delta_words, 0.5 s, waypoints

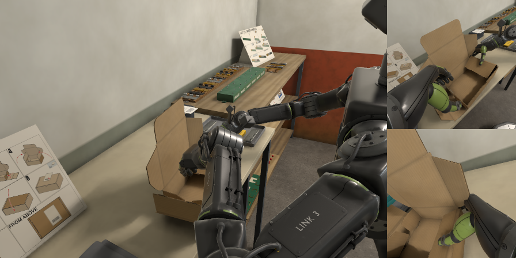R 10 564 897, -31 51 -80, -92 5 39, 93, tips 16 -7 124, 21 100 125, 4 100 126, -12 100 122, -28 100 105. L 27 458 655, 18 93 31, 70 10 -71, 58, tips 15 -10 125, 21 -83 125, 4 -83 125, -12 -84 122, -28 -86 109. Base. Camera 638, -1 44 90, 100 2 0

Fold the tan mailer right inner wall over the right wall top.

R right 1 down 5 tipaway 1 tipleft 1 close 1t487501499i500500500m500500500r500500500l500500500 L left 35 down 1 near 63 tipaway 8 cw 19 tipleft 15 close 1t500500500i499500500m500501500r500500500l500500500 B500500500
